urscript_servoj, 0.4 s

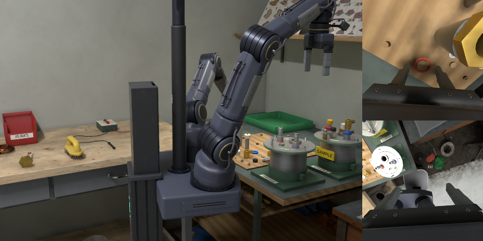R joints -18 17 16 59 -23 114 25, 413 -161 495, 0 0 -100, 0 -100 0, 110. L joints 47 40 -7 73 -9 51 -93, 375 620 45, 0 0 -100, -71 -70 0, 61. Torso joints 567. Base. Camera -293 -1360 655, 19 95 -25, 98 -20 -1
servoj([-0.3104, 0.2950, 0.2736, 1.0336, -0.4072, 1.9921, 0.4445]) # right
rq_move(0) # right
servoj([0.8255, 0.7019, -0.1282, 1.2765, -0.1638, 0.8947, -1.6201]) # left
rq_move(114) # left
set_torso([0.567])
set_base([0.000, 0.000, 0.0000])

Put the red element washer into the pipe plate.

servoj([0.8309, 0.7281, -0.1274, 1.2766, -0.1639, 0.8679, -1.6185]) # left
